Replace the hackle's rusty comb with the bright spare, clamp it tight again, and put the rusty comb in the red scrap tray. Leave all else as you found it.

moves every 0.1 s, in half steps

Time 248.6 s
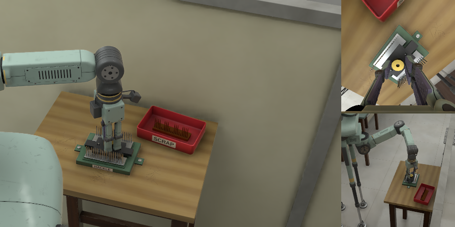C540 R472752516500600499554499416036e385696492

R500500500500392500500e500500500
R500500500500394500500e499506503
R500502500500394500500e500500500
R500500500500396500500e501504502
R500500500500412500500
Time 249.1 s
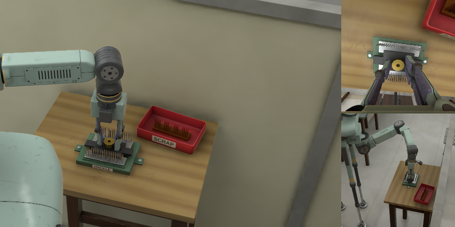C540 R472752516501600500600499498036e384695492

R500500500500430500500
R500498500500460500500
hold
hold
hold
R500500500500502500486
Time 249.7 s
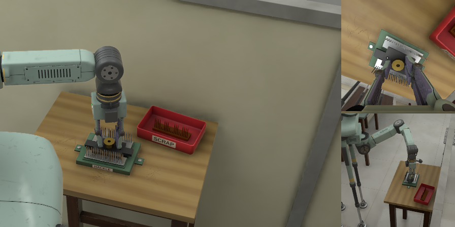C540 R472752516501600500598499522036e385693491

hold
R500500500500504500500
R502500499500508500500
R502500499500528500500
R502500499500554500492
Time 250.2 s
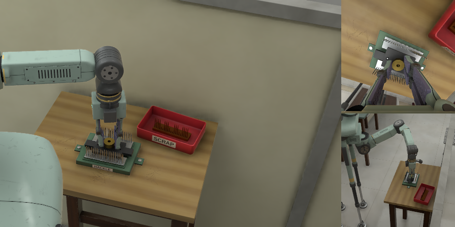C540 R472752516500600500599500512029e384694492

R500500500500582500500
R500500500500600500500e499538513
R502500499500604500500
R502500499500604500500
R502500499500604500500
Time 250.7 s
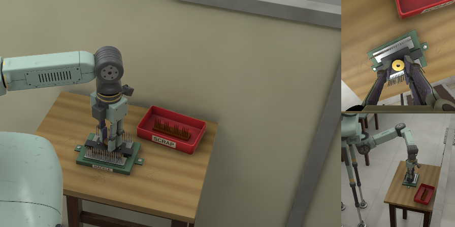C540 R472752516500600500572500431029e385702495

R500500500500606500500
R500500500500608500500
R500500500500608500500
R502500499500606500500e500498500
R499500498500606500500
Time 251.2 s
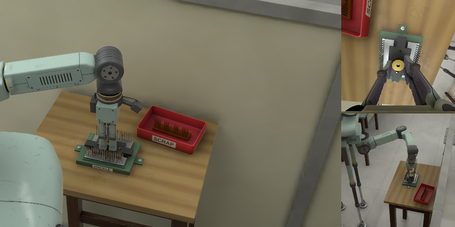C540 R472752516500600500481500402029e385706496

R499500498500606500500
R500500500500608500500e499498498
R500500500499608498500e497484495
R500500500499606498500
R500500500500606500500
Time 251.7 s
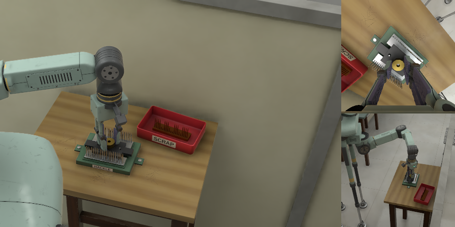C540 R472753516500600499407500462029e385706496

R500500500500608500500e499496498
R500500500500606500500
R500500500500606500500
R500500500500606500500
R500500500499606498500
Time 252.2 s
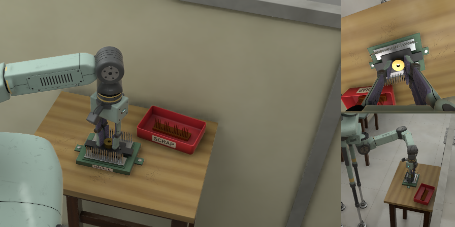C540 R472753516500600500418500557029e386709496

R500500500499590498500
R500500500499568498500
R500500500499540498500
hold
hold
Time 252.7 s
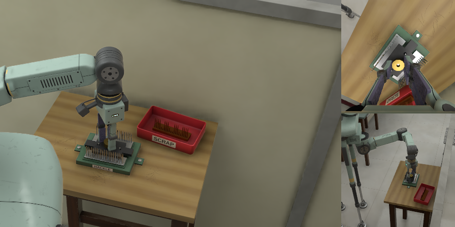C540 R472753516500600500458500591029e386712497

hold
R500500500499498498510
R500500500499492498507
R500500500500472500500
R500500500500446500500
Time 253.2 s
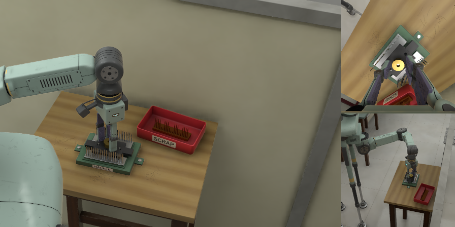C540 R472753516500600500449500586039e386711497

R500500500500420500500
R500500500500404500500
R500500500500398500500
R500500500500394500500
R500500500500394500500
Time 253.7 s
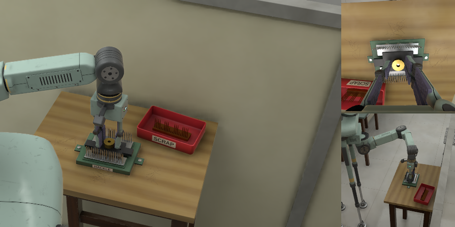C540 R472753516500600500401500517036e385706496

R500500500500394500500
R500500500500394500500e496468490
R500500500500396500500
R500500500500394500500
R500500500500394500500
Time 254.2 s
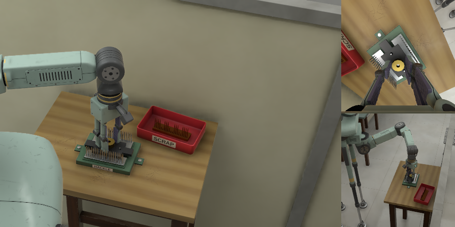C540 R472753516500600500432499427036e385698493

R500498500500396500500
R500500500500394500500e498494497
R500500500500394500500e497502499
R500502500500394500500e499498498
R500498500500396500500e498504501
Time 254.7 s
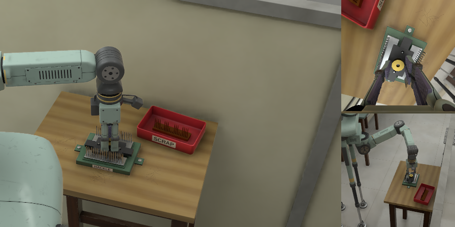C540 R472753516500600499524499403036e385695492

R500500500500398500500
R500500500500396500500e497500499
R500500500500394500500e499506503
R500500500500392500500
R500500500500394500500e500502500
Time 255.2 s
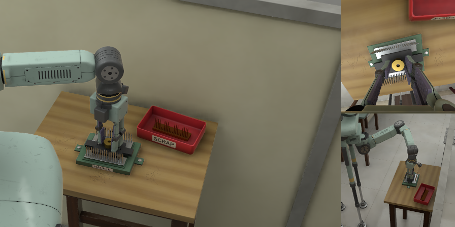C540 R472753516501600499594499466036e385694492

R499500498500396500500e501506502
R500502500500396500500e502496499
R500498500501394502500e501502502
R500498500498396501500
R500502500500412500500e501492497
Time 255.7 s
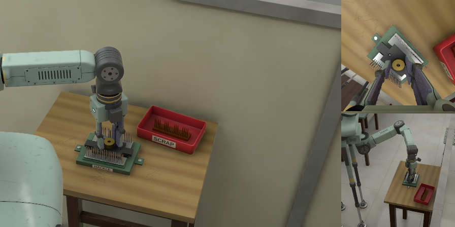C540 R472753516500600500581500559036e385695492

R500500500500432500500e500510504
R500500500500462500500
R501500502500486500500
Re501506502
hold
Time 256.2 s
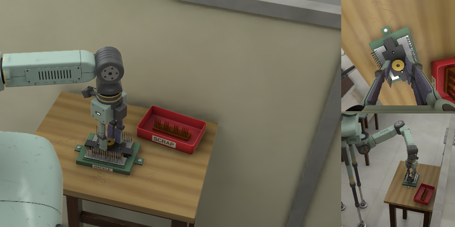C540 R472753516500600500558500582036e385696493

hold
R500500500500502500481
hold
R499502498500504500500
R499502498500508500500
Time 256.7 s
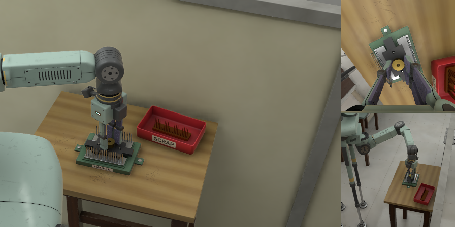C540 R472753516500600500559500581029e385697493

R500500500500528500500
R500500500500554500500
R500500500500580500500
R500502500500598500500
R500502500500606500500
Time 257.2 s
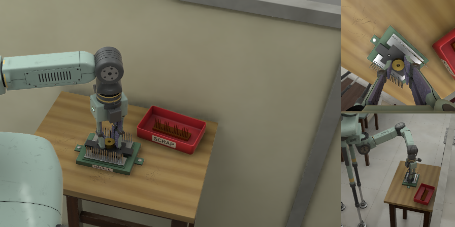C540 R472753516500600500593500536028e384701494

R500502500500604500500
R500502500500606500500e504532510
R500502500500606500500
R500502500500606500500
R502502499500604500500e499492498
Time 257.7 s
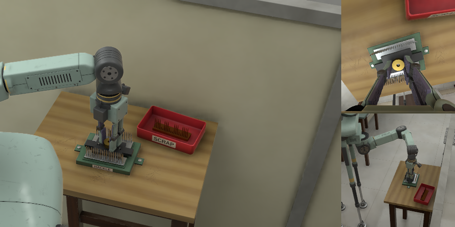C540 R472753516500600500582500443028e385708496

R502502499500606500500
R502502499500604500500
R502502499500608500500e500502500
R502502499500606500500e501490497
R502502499500604500500
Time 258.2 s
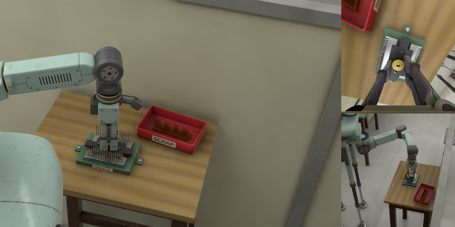C540 R472753516500600500497500400028e385706496

R502502499500606500500e501506502
R502502499500606500500e499492498
R502502499500602500500
R501502497500590500500
R501502497500574500500
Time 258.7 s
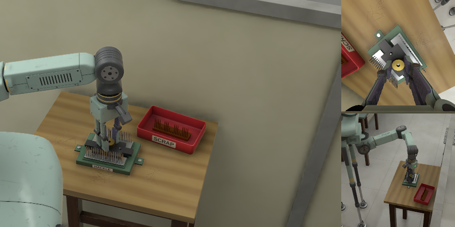C540 R472753516500600500418500442028e385707496

R501502497500566500500e501506502
R501502497500562500500e497482495
R499502498500560500500
R499502498500560500500
R499502498498562501500
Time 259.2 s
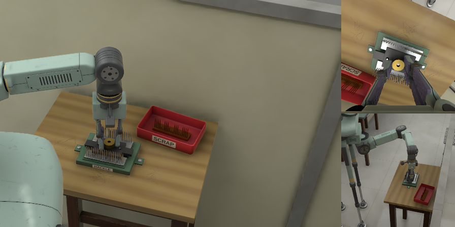C540 R472753516500600500400500495029e385707496

R499500498498564501500
R500500500500562500500
R500500500500558500500e499494498
R500500500500538500500
hold
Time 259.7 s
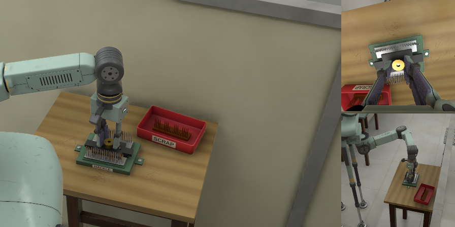C540 R472753516500600500408500540029e385707496

hold
R499500498500504500540
R499500498500502500540
R500500500500502500540
R500500500500502500536
